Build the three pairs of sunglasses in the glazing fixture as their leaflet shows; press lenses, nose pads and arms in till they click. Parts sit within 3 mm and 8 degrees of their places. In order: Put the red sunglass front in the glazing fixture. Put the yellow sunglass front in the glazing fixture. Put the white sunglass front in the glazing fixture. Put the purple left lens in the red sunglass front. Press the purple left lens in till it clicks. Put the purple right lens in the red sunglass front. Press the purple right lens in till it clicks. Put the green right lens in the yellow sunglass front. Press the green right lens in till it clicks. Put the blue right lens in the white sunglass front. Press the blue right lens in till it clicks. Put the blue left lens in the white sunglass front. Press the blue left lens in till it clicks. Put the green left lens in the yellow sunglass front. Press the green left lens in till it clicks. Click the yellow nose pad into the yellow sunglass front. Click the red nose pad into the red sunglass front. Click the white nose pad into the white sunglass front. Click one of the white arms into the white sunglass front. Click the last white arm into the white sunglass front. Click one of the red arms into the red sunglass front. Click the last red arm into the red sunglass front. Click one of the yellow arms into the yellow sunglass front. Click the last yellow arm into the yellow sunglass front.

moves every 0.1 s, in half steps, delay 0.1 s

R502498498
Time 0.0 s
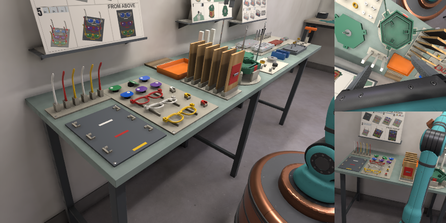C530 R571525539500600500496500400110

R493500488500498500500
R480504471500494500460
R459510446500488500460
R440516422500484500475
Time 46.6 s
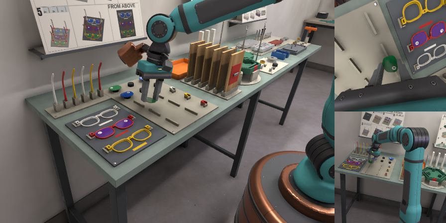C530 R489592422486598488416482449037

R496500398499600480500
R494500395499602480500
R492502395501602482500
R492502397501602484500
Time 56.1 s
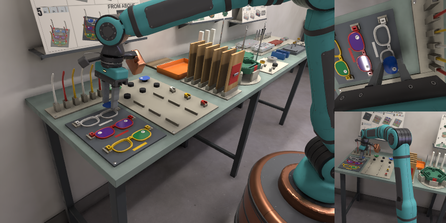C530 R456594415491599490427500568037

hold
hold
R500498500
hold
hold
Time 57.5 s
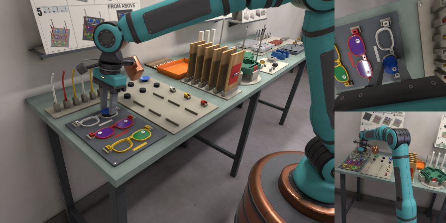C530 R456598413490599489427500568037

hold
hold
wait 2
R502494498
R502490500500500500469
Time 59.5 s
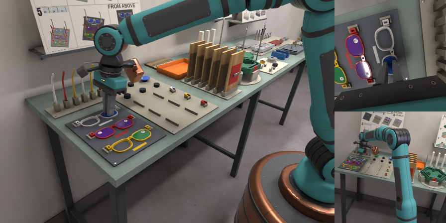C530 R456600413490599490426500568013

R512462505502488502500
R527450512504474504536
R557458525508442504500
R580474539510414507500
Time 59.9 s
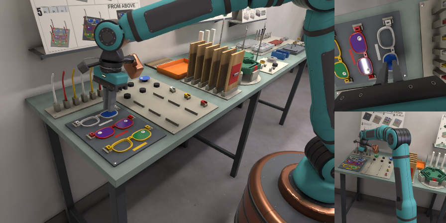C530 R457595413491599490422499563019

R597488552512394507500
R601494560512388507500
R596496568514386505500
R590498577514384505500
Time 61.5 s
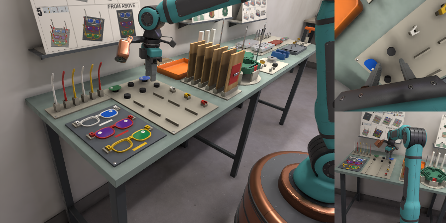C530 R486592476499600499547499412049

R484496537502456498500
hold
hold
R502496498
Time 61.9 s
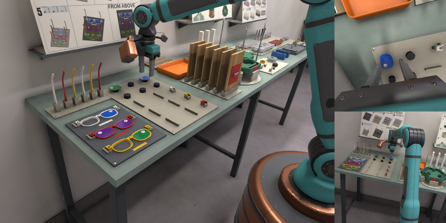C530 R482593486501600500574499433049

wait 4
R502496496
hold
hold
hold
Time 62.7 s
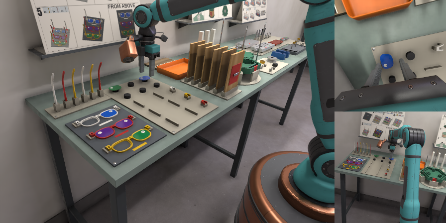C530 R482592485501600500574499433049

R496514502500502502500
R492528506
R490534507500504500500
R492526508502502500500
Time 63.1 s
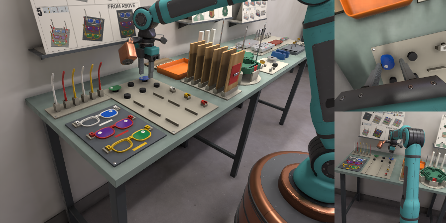C530 R481596486500600500573500432049

hold
R500502500
hold
R502498498500500500483
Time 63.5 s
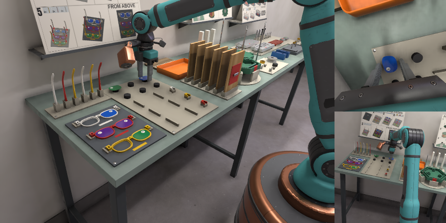C530 R480598487500600500573500432049

hold
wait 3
R500496498500500500493
R500496498500500500504
hold
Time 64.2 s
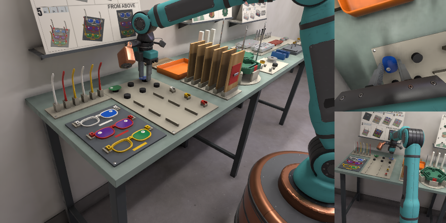C530 R480598487500600500573500432036

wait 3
R507480488
R510464471
R504456432
R494464397
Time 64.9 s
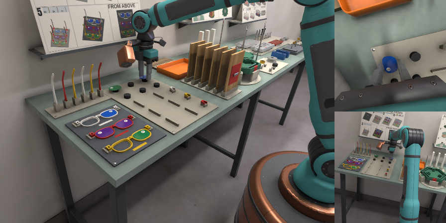C530 R481596485500600500573500432036

R479480373
R472490362
R466498360
R464500358
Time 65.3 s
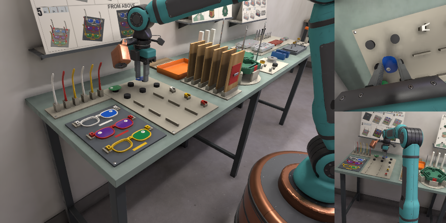C530 R478592465500600501573500432036

R460500359
R454500361
R446500365
R440500366
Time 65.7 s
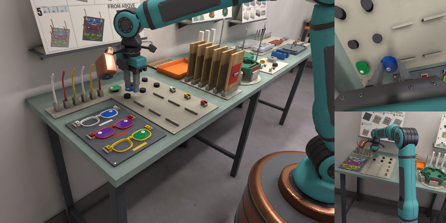C530 R471592441501600501573500432036

R431500372
R423500377
R416502387
R418504395
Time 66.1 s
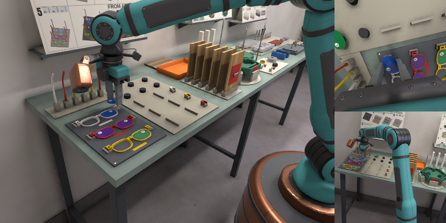C530 R458592418501600501573500432036

R435512418
R453516443
R476514471
hold
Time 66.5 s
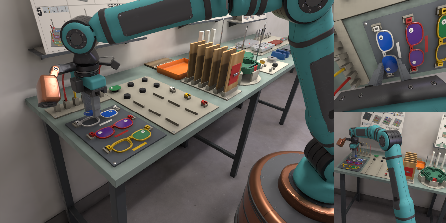C530 R446594402501600501573500432036

hold
hold
hold
hold
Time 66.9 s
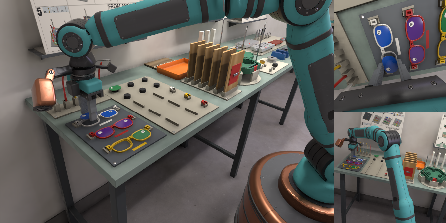C530 R444596400500600500573500432036

hold
hold
R502496504
hold
hold
R502498500
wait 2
R504508502
R504518502
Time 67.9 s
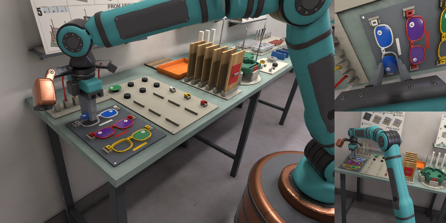C530 R444596401500600500573500432036

R504522502500502502500
R504516500500502502510
R504506500500500500507
R502500500500500500500
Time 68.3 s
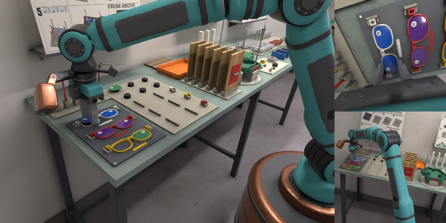C530 R445599401500600500572500431046

hold
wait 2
R502494500
R502490500500500500469
hold
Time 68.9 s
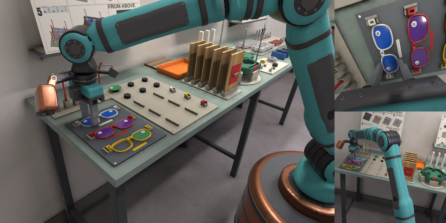C530 R445600401500600500572500431043

hold
hold
hold
R502502502
R502508502
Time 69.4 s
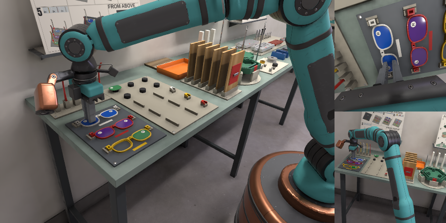C530 R445599401500600500572500431012

R502514500
R502514500
R500518500
R500522500
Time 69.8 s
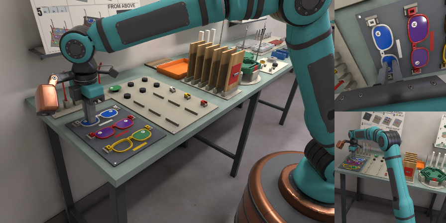C530 R445600401500600500572501431012

hold
hold
R500500500
R502478500500498500500
R506462506500492502500
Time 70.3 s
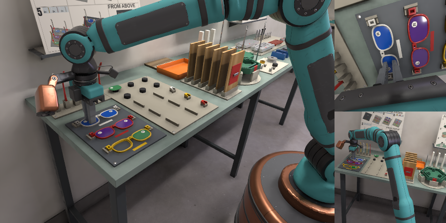C530 R445600401500600500572500431012

R515448519502478504540
R531448548506452506540
R546456577512424507540
R554464601516404507528
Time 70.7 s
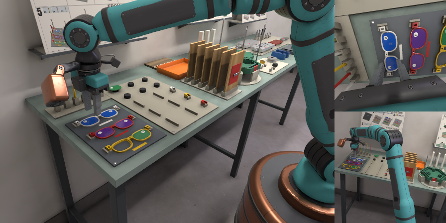C530 R448593406498600502584503446044

R552470613518394507500
R539476622522392505500
R527480626524392501500
R511482629526392499500
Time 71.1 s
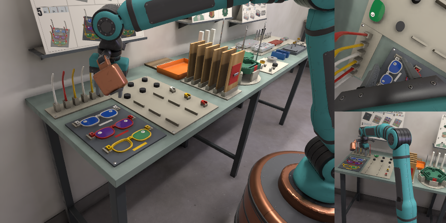C530 R456587426489599509599510508061

R501486630528396498500
R493496628524414497500
R491510616520436497500
R493528582512464499500
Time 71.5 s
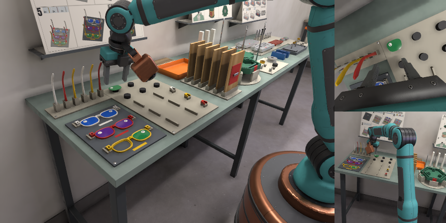C530 R456586448483597515576504565061

R495538546508484500500
R499530516
R500514504
hold
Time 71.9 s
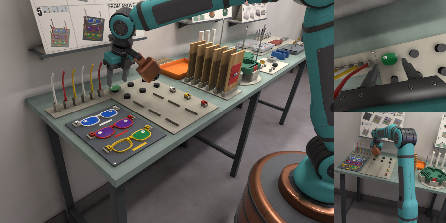C530 R455592457481597517568500573061

hold
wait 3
R500498496
hold
hold
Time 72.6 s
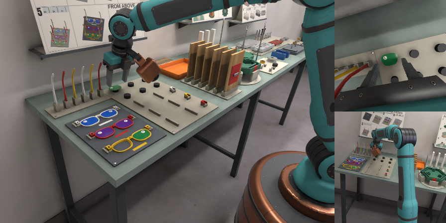C530 R455592457481597518569500573061

hold
R502496500
hold
R500504502
R494520506500498500500
R490530507
R490530507
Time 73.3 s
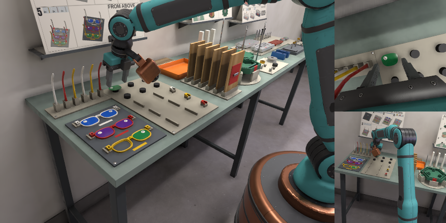C530 R455593457481597518569500573061

R494520506
hold
hold
hold
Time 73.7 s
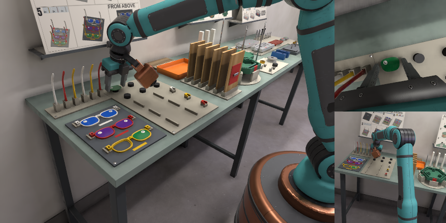C530 R453598459481597517568500573061

R502496498500498500483
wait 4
R502498500500500500493
R502498500500500500504
hold
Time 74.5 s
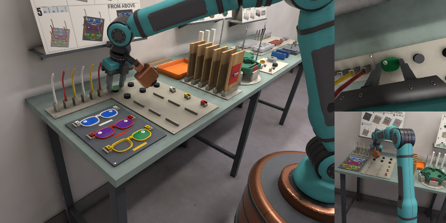C530 R453598459481597517567500574049

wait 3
R511480487
R524464469
R544454434
R562464405
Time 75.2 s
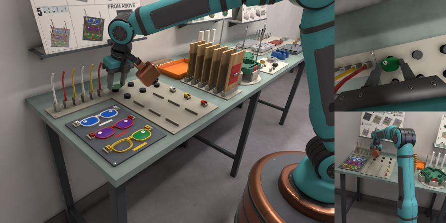C530 R455595456481597517567500574049

R567480378
R564490363
R554498355
R545498352498502498500
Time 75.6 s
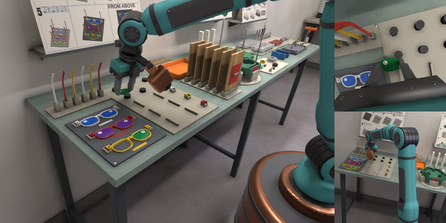C530 R466591434480596518568500574049

R533498350
R525500347
R517500347
R513498346
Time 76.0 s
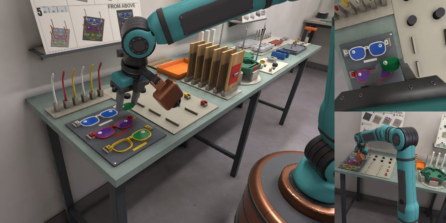C530 R472591408481597518568500573049

R509498348
R506502356
R505510384
R505516418
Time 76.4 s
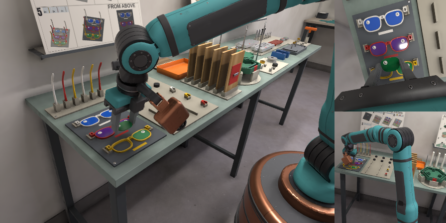C530 R473592381481597518568499573049

R503514456
hold
hold
R502498502
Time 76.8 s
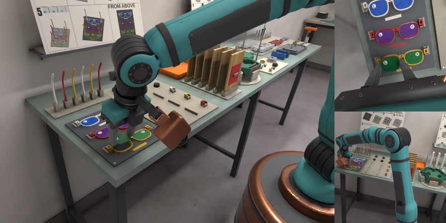C530 R473594373482597517568500573049

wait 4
R502496504
hold
hold
hold
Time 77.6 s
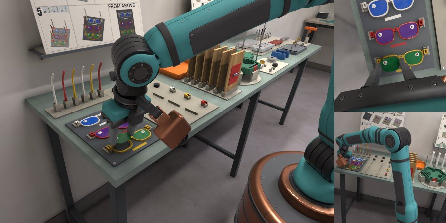C530 R473594374482597517568500573049

R502508502
R502518502502498502500
R502522502
R502516500500498500510
R502508500500500500507
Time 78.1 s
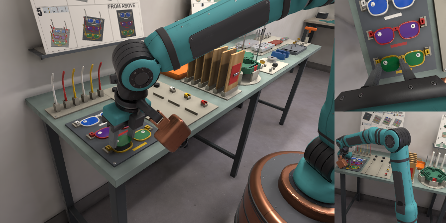C530 R473597374481596518568500574049

hold
hold
hold
hold
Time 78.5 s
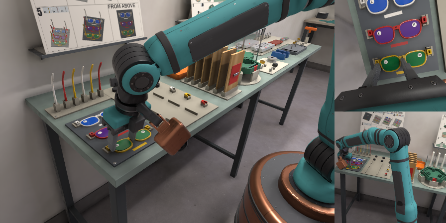C530 R473598373481596518568500574056

hold
R502496502
R500494502500500500460
R496494508500500500460
R491496512500500500467
R491502512
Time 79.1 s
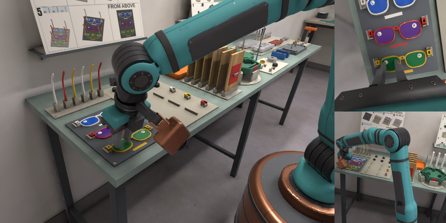C530 R473598374481596518568500574016

R496508508
R500512504
R502514502
R502518502
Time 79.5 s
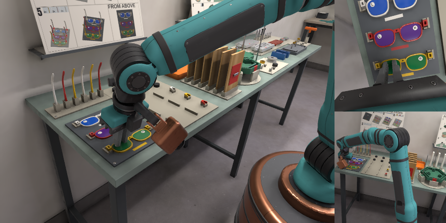C530 R472599375481596518568500574012

R502520502
R502522502
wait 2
R502498502
R502478502
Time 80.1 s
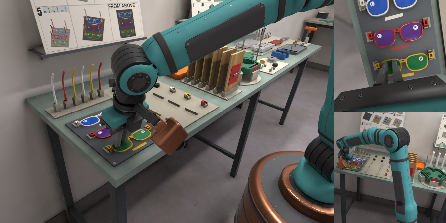C530 R472599375480596518568500574012

R507460510498504500500
R517450523496512502521
R537458552490530501500
R556474577486546501500
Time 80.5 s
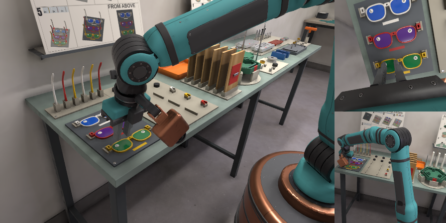C530 R473594377481597517571501571031

R570488600482558501500
R578494611482564501500
R580496615484566501500
R580498615484568499500
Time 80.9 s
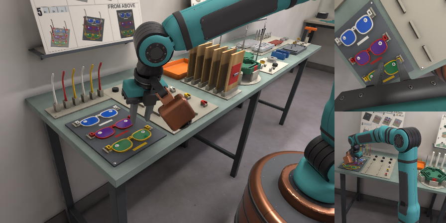C530 R485592395486598513591508541033

R580498613486568499500
R580498613486568497500
R580498613488566497500
R580496613488566497500
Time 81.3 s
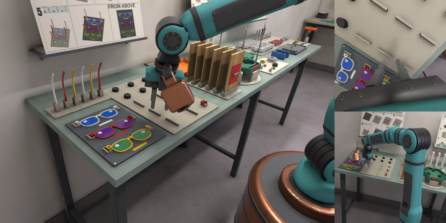C530 R499592415491599508600509499033

R580498613488568495500
R580498613490568495500
R576498611492566494500
R572498602492562494500
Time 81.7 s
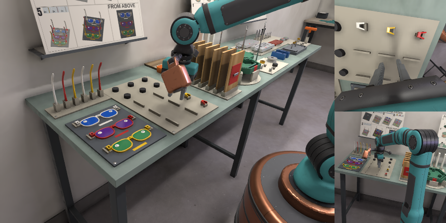C530 R513592435496600503591505458033

R559498584494550494500
R544498563496536496500
R524496533500520498500
R511496515
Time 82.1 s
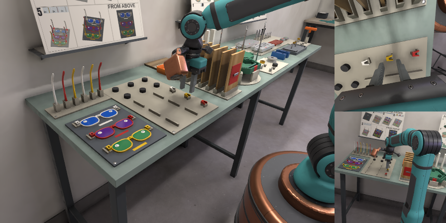C530 R523592449499600500574500433033

hold
hold
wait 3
R500498496
hold
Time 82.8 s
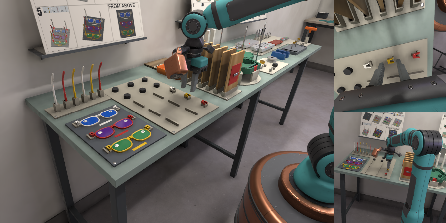C530 R524592450500600500573500432033

hold
hold
R502516498500496500500
R502532498500494500500
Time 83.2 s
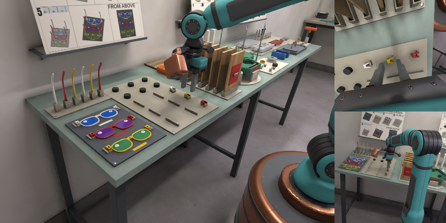C530 R524592450500600500573501432033

R502536498
R502524498
R502510498500498500500
hold
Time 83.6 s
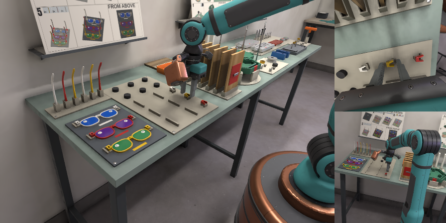C530 R524598450500600500575500434033

hold
R502498500500500500476
hold
hold
